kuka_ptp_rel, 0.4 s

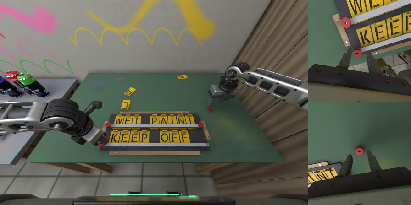R joints 65 55 -76 86 -103 82 30, 477 -331 53, 0 0 -100, 0 -100 0, 40. L joints 79 69 -105 141 -116 73 44, 280 220 70, 8 -5 -100, -52 -86 0, 41. Torso joints 484. Base. Head 0 50. Camera 117 0 493, 65 0 -76, 0 -100 0

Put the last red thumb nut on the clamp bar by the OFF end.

R: PTP_REL {A1 -0.04, A2 -0.03, A3 -0.01, A4 -0.08, A5 -0.01, A6 -0.06, A7 -0.05}
L: PTP_REL {A1 -4.75, A2 -0.49, A3 5.17, A4 -1.08, A5 0.74, A6 5.14, A7 44.16}
